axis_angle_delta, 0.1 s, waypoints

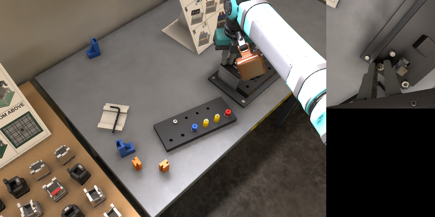R 641 -460 96, 0 -1 -100, -76 -64 1, 12. Camera 428 200 823, 32 -44 -84, -81 -59 0

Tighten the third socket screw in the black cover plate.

position: 0.0 -0.1 0.0; rotation: 0.00 0.00 -1.00 20.5; gripper: 0.0
